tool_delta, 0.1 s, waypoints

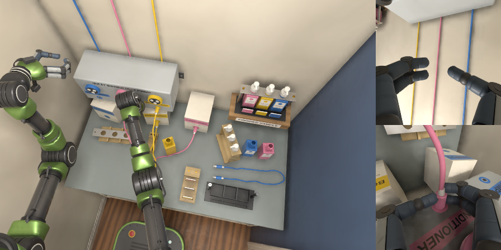R -308 1148 567, -51 79 34, -84 -54 1, 6, tips 0 -9 123, 12 13 132, -12 16 132. L -430 731 546, 57 47 68, -77 0 64, 29, tips 0 23 129, 12 -22 130, -12 -23 130. Base. Camera 2173, 0 93 38, 100 1 0

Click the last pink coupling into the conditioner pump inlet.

R492498499500500500494t500518488i500479485m500477485 L499501502500500500501t500500500i500500500m500500500 B500500500
